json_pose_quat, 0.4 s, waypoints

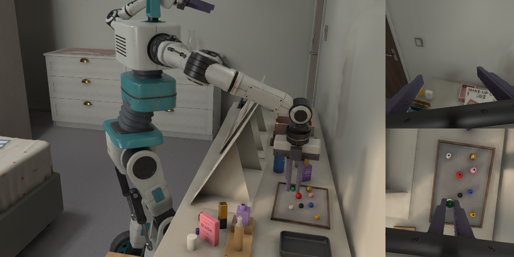R 289 -686 81, 10 11 -99, 75 -66 0, 16. L 444 255 570, 89 -35 -29, -32 -94 14, 128. Base. Camera -429 -1552 640, 38 87 -33, 92 -40 1
{"right": {"position": [0.289, -0.686, 0.081], "rotation": [0.031, -0.908, -0.412, -0.071], "gripper": 0.016}, "left": {"position": [0.444, 0.255, 0.570], "rotation": [0.155, 0.798, -0.090, 0.575], "gripper": 0.128}, "base": [0.000, 0.000, 0.000]}

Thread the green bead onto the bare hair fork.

{"right": {"position": [0.335, -0.606, 0.118], "rotation": [0.039, -0.867, -0.492, -0.068], "gripper": 0.000}}
